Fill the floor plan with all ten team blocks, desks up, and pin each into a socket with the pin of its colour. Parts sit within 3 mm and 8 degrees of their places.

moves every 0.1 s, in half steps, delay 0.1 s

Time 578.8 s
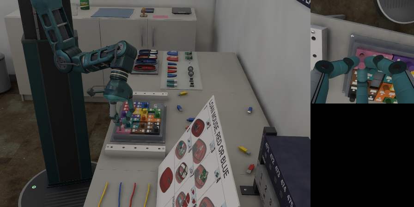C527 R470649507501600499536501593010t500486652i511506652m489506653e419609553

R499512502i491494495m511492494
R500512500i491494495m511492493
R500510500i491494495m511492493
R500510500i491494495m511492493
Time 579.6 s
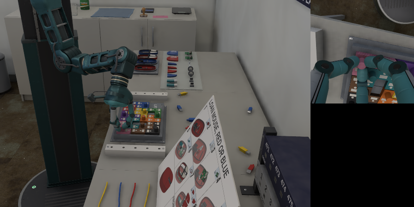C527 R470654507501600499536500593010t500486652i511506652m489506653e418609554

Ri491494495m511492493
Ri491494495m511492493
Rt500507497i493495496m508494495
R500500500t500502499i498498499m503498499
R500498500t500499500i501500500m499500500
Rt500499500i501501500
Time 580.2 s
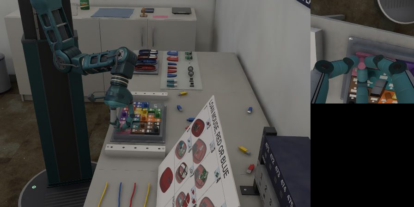C527 R470654507501600499536501593011t500485653i512507652m489506653e417609554

R500498500t500498500i502501500m499501500
R500496500t500498500i502501500m498501500
R500494500t500494500i505503500m494504500
R501490498t500490500i509505500m489506499
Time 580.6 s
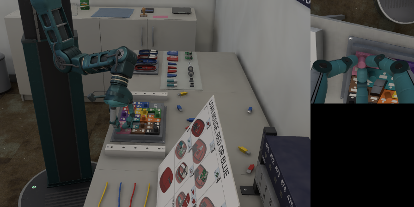C527 R470654507501600499535501594016t500482653i514508652m487507653e418609554

R499482497t500485499i514508500m486508499
R496468499501498498500t500483499i516509500m484509499
R491456495503496499500t500482500i517510500m483510500
R474448484504490499500t500482500i517510500m483510500
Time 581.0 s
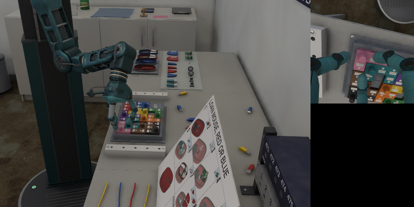C527 R469648507502600499534500594049t500465652i528516652m472516652e418609553

R452442473506482500500t500482500i517510500m483510500
R428440462507474498500t500486500i514508500m486508500
R415440453505466498500t500492500
R412442455498464499500
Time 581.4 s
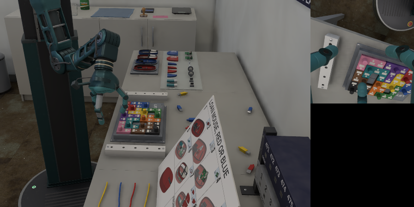C527 R457636500503600504519495598091t500445652i546527653m454527653e415609551

R420448464493468502500
R442462473493476502500
R464478483493484502500
R482490492
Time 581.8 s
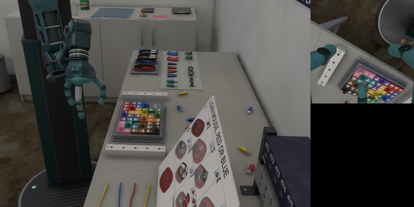C527 R442626493503600501498499600096t500444652i549528652m451528653e409610549

hold
hold
R502500501
hold
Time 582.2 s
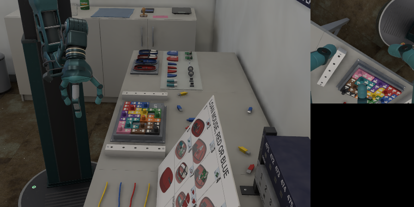C527 R441625492502600500496500600096t500444652i549528652m451528653e408610550

hold
R500500500500498500500
hold
R500500500500500500500
hold
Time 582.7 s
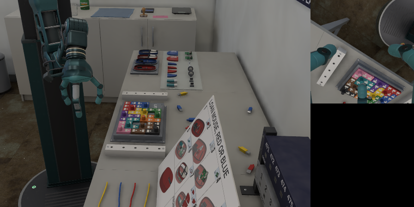C527 R441625492502600500495500600096t500444652i549528652m451528653e408610550

hold
hold
hold
hold
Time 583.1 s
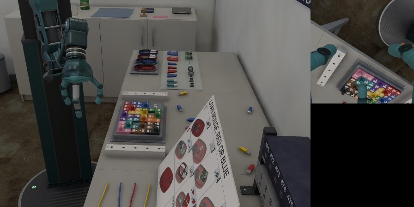C527 R441625492502600500496500600096t500444652i549528652m451528653e408610550

hold
hold
hold
hold
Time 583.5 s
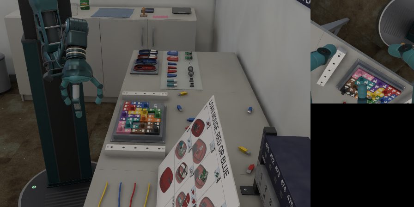C527 R441625492502600500496500600096t500444652i549528652m451528653e408610550

done
